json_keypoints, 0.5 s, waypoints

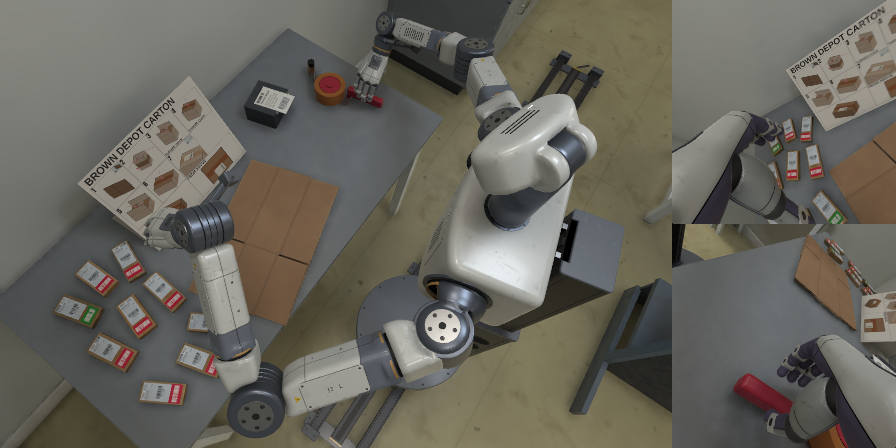R 466 -554 66, 5 0 -100, 5 100 0, 42, tips 15 19 124, 21 75 126, 4 77 125, -12 78 122, -27 78 109. L 590 239 416, 0 0 -100, -100 0 0, 96, tips 15 12 123, 21 -106 124, 4 -106 125, -13 -107 122, -28 -104 102. Base. Camera 212 418 1227, 13 -37 -92, -92 -40 3
{"right": {"points": [460.6, -553.6, 185.9, 464.7, -584.5, 66.0, 467.6, -522.6, 66.1], "thumb": [14.9, 19.1, 124.1], "index": [20.8, 75.3, 125.7], "middle": [4.1, 76.7, 125.2], "ring": [-12.4, 77.7, 121.8], "little": [-27.5, 78.4, 108.9]}, "left": {"points": [590.2, 238.9, 536.3, 532.2, 238.9, 416.3, 648.2, 238.9, 416.3], "thumb": [15.1, 12.0, 123.1], "index": [21.1, -105.6, 124.2], "middle": [4.0, -106.2, 125.3], "ring": [-12.5, -106.9, 121.5], "little": [-28.1, -104.4, 102.2]}, "base": [0.0, 0.0, 0.000]}

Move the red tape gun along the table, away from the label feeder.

{"right": {"points": [460.8, -553.8, 146.3, 465.2, -577.0, 26.4, 467.3, -531.0, 26.4], "thumb": [15.0, 24.0, 124.1], "index": [20.8, 63.1, 125.7], "middle": [4.1, 66.8, 125.2], "ring": [-12.4, 67.7, 121.8], "little": [-27.6, 67.5, 108.9]}, "left": {"points": [590.7, 238.7, 536.1, 532.7, 238.7, 416.1, 648.7, 238.7, 416.0]}, "base": [0.0, -0.2, 0.000]}
